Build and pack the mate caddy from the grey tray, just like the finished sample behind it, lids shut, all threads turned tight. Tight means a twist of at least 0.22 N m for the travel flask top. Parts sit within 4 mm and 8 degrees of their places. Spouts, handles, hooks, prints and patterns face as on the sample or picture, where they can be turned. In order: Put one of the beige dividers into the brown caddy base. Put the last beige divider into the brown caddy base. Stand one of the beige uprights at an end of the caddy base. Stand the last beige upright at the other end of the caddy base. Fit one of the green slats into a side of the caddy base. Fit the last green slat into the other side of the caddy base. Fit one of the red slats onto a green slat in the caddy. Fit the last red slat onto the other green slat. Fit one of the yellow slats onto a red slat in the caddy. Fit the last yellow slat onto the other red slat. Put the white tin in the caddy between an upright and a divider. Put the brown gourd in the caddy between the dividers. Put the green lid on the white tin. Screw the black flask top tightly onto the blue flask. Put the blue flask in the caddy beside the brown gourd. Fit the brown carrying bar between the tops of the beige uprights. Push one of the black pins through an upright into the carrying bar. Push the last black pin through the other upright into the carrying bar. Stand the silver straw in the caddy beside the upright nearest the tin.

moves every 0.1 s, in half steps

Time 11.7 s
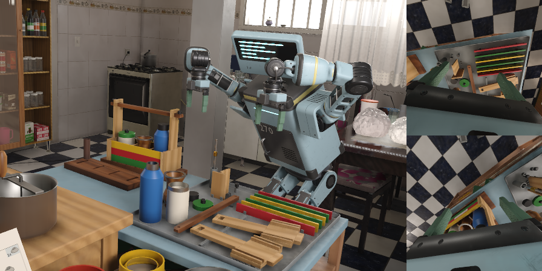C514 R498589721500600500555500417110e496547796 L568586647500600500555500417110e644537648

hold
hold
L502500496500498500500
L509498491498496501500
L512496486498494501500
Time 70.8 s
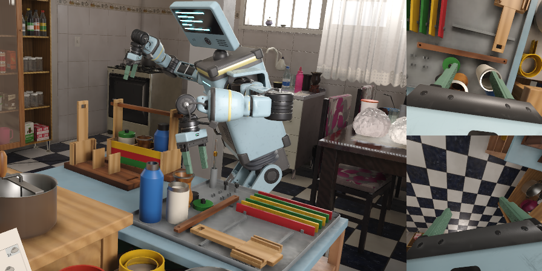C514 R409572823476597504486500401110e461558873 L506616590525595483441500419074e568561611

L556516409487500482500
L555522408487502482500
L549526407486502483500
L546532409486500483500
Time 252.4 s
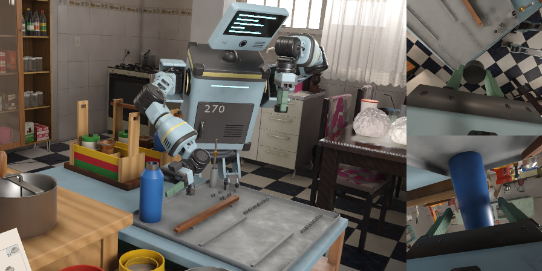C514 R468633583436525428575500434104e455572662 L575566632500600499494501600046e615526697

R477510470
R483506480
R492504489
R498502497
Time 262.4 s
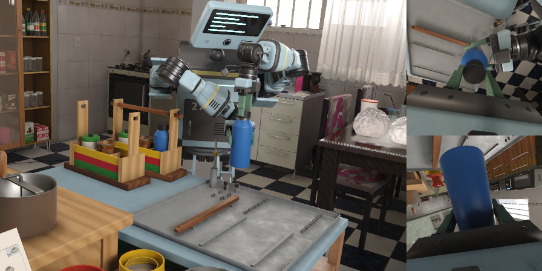C514 R542599628502525403600500502073e475546681 L543574634499600499557501582046e595531690

L500504500499604498500e501510494
L500504500499606498500
L500504500499606498500
L501506502499606498500e504514495
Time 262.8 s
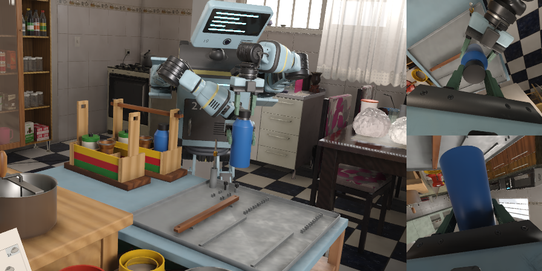C514 R542599628502525403600500502073e475545681 L543574634499600499596501527046e596533689

L502504499499606498500
L500502500499606498500e500508497
L500502500499604498500
L500504500499604498500
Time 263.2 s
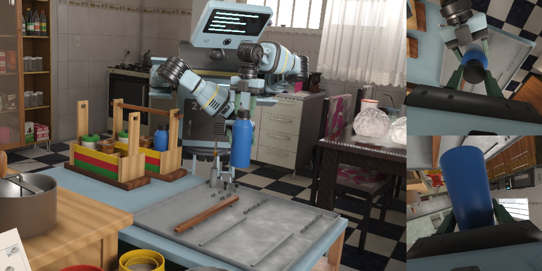C514 R542599628502525403600500502073e475545681 L543574634499600499582500443046e596535688

L500504500499606498500e500508497
L500502500497606500500
L500502500497606500500
L500504500499604498500e500510497
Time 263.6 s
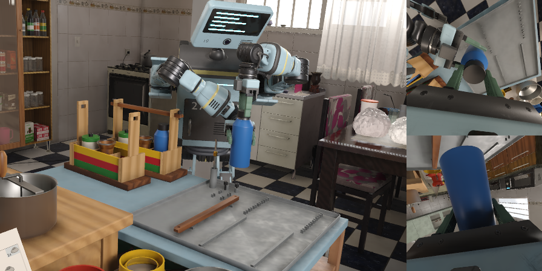C514 R542599628502525403600500502073e475545682 L543574635500600499518500402046e596538688

L499502498499604498500
L499502498498606501500e503506498
L500502500498606501500
L500502500497604500500
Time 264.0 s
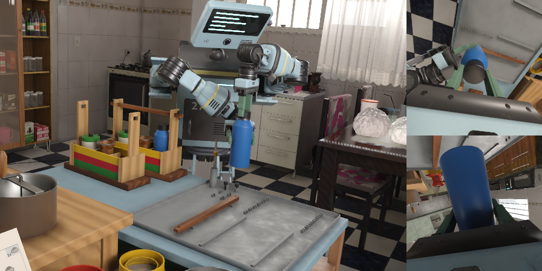C514 R542599628502525403600500502073e475545682 L543574634500600500451500413046e596539687

L500502500498604501500e504504499
L499502498500604500500
L497500500498604501500
L498502501498604501500
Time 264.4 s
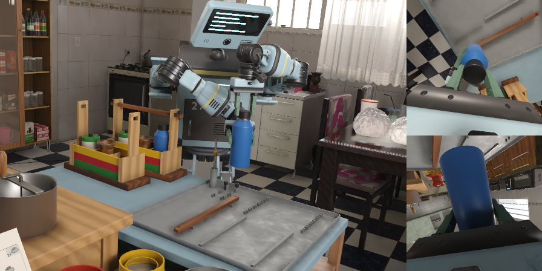C514 R542599628502525403600500502073e475545681 L543574634500600499402500483046e596540687

L500502500498604501500e504504499
L500502500500598500500
L498500501500560500500
L498502501500522500500
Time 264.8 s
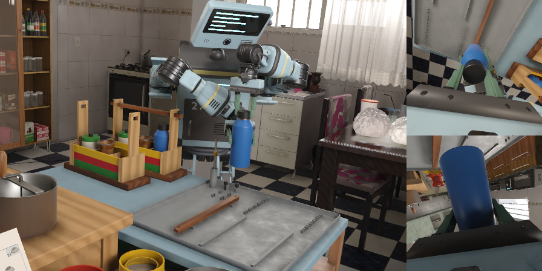C514 R542599628502525403600500502073e475545681 L543574634500600499411501546046e596541686

hold
hold
L500500500501498502513
hold
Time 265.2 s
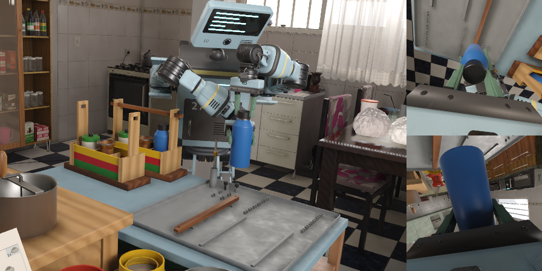C514 R542599628502525403600500502073e475545681 L543574634500600499412500547053e596541686

L500500500498500501500
L500500500
L500500500500500500500
hold
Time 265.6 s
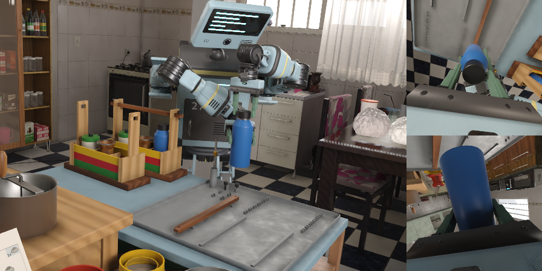C514 R542599628502525403600500502073e475545681 L543575634500600499412500547059e596542686

hold
L500500500500456500500
L500500500500414500500e502494503
L500500500501398502500
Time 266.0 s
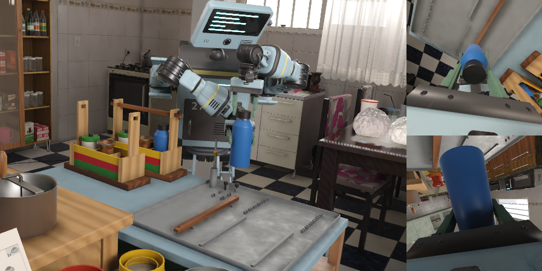C514 R542599628502525403600500502073e475545681 L543575634500600499403500526059e596541687

L500498500501396502500
L500498500500396500500e500488503
L500500500500398500500
L500500500500398500500
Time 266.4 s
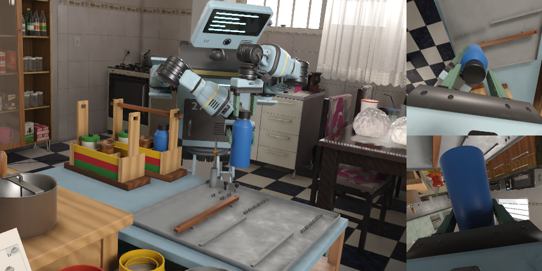C514 R542599628502525403600500502073e475545681 L543574634500600499418499443059e596539687

L501502502501396502500e503496500
L500500500501396502500
L500498500501396502500e501492502
L500500500500396500500
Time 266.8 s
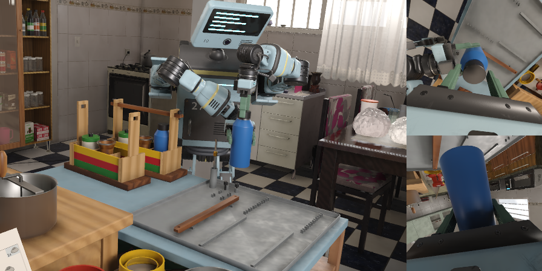C514 R542599628502526403600500502073e475545682 L543575634499600499472499404059e596538687

Re500500500 L500500500500398500500e501488504
L500502500501398502500
L500498500501396502500
L501498502500396500500e498492501
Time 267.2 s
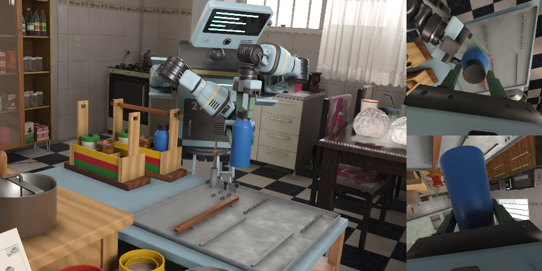C514 R542599628502525403600500502073e475545682 L543574634499600499556500417059e596537688

L501500502500398500500
L500500500501398502500e501490504
L500500500501396502500
L500500500500396500500e499486506
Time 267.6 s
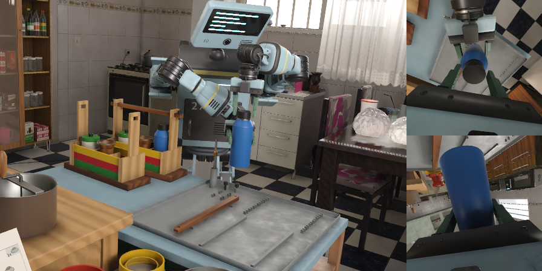C514 R542599628502526403600500502073e475545681 L543574634500600499598500481059e596535689

L498500501501396502500
L498500501501396502500
L500500500500398500500e499488506
L500498500500398500500
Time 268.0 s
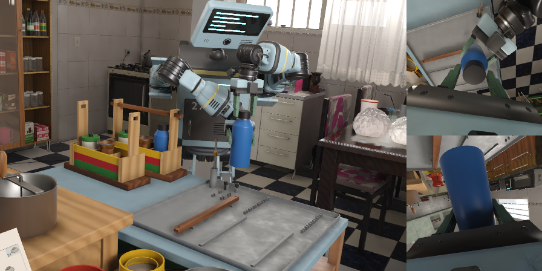C514 R542599628502526403600500502073e475545681 L543575634500600500588501547059e596532689

L500498500501396502500
L500500500500396500500e497486507
L500500500500396500500
L498500501500398500500
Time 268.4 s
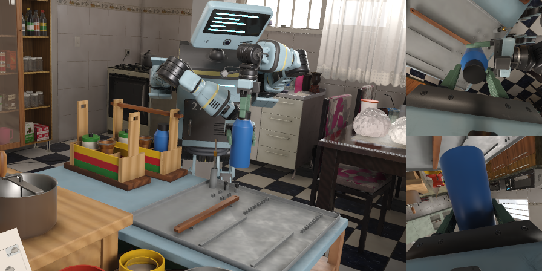C514 R542599628502526403600500502073e475545681 L543575634500600499520501598059e595530690

L500500500498404501500e499486506
L500500500498440501500
L501500502501478502500
L500500500
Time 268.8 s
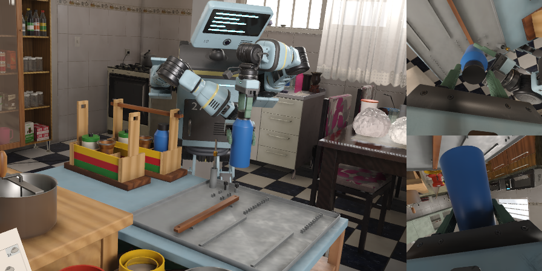C514 R542599628502525403600500502073e475545681 L543575635499600499474501596059e595528691

hold
L500500500500502500460
L500500500500502500460
L500500500500500500460
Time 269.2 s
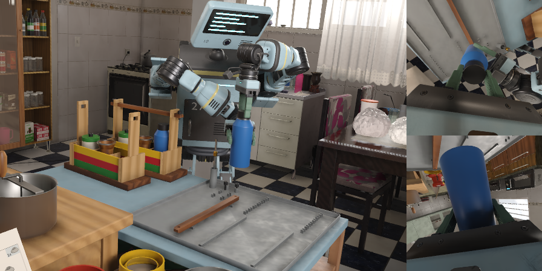C514 R542599628502525403600500502073e475545681 L543575634499600499474500597047e595528691

L500500500499500498490
L500500500499500498490
L500500500500500500490
hold
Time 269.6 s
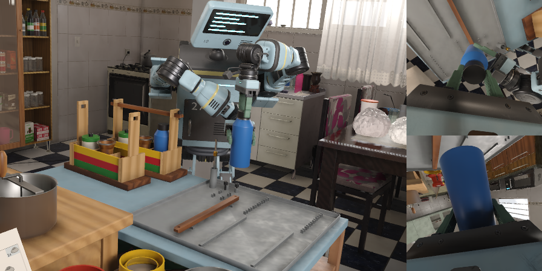C514 R542599628502525403600500502073e475545681 L543575634500600499474501597046e595528691

hold
hold
hold
L500500500500544500500
L500500500499586498500
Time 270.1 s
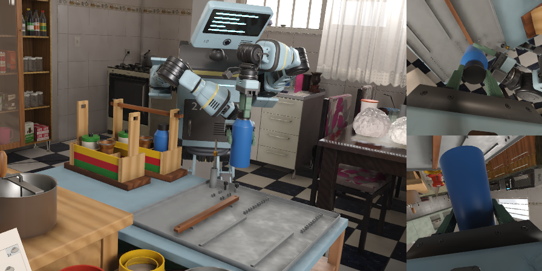C514 R542599628502525403600500502073e475545681 L543575634499600499487500599046e595529691

L500500500499602498500e503508498
L500500500500602500500
L500500500499602498500
L500502500499604498500e503510498
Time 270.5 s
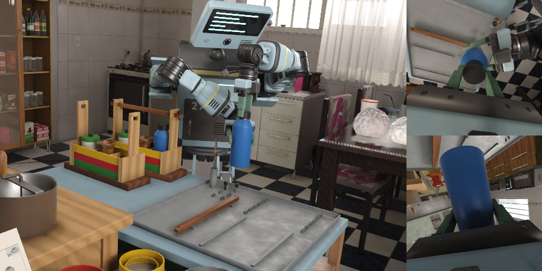C514 R542599628502525403600500502073e475545681 L543575634500600499559501580046e595532690

L500500500500604500500
L500500500499604498500
L500500500499604498500e502506499
L500500500498602501500
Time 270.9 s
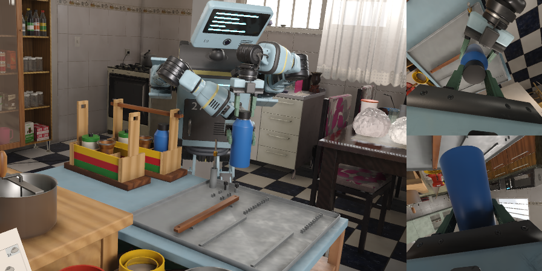C514 R542599628502525403600500502073e475545681 L543575634500600500597500524046e596534689

L500500500498602501500
L500500500499604498500
L500500500499604498500e502508499
L500500500500602500500
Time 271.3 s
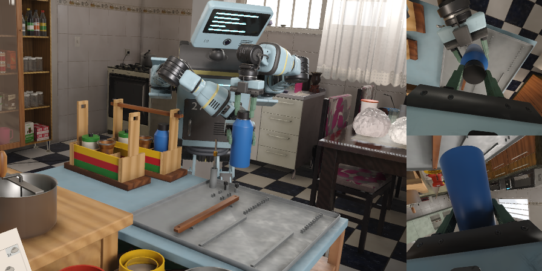C514 R542599628502525403600500502073e475545681 L543575634500600500581500441046e596536688

L500500500498602501500
L500500500497604500500e500502497
R500500500 L500500500499604498500
L499500498499604498500
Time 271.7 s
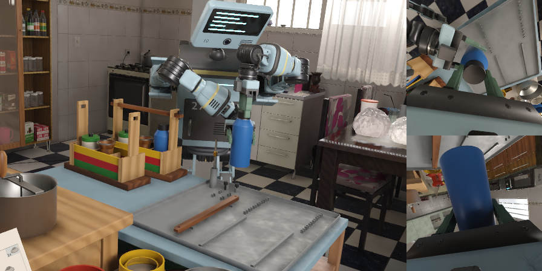C514 R542599628502525403600500502073e475545682 L543575634500600499526499403046e596537688

L497504500500604500500
L500500500498602501500e502504496
L500500500498602501500
L500498500500604500500
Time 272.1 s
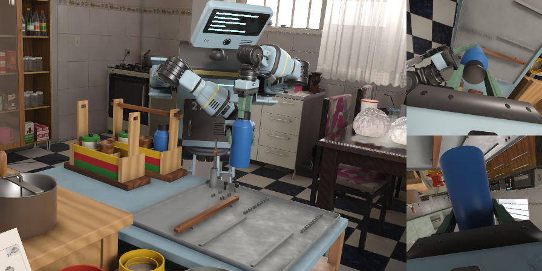C514 R542599628502525403600500502073e475545681 L543575634500600499443499418046e596540687

L500500500499604498500e499502498
L498500501498604501500
L500500500500602500500
L500500500500602500500
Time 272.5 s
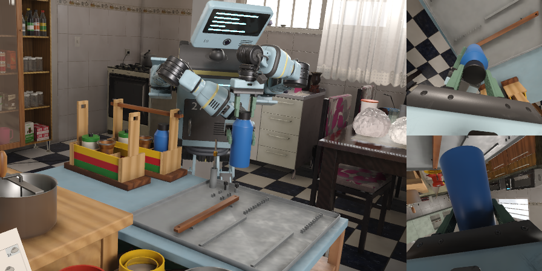C514 R542599628502525403600500502073e475545681 L543575634500600499402500482046e596541687

L500500500500604500500e499502498
L498500501500596500500
L498500501500560500500
L500500500500522500500
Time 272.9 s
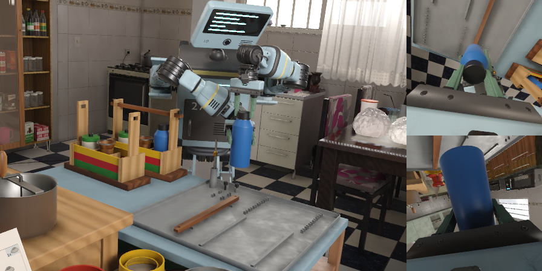C514 R542599628502526403600500502073e475545681 L543575634500600499410500545046e596542686

L500500500
hold
L500500500500500500513
hold
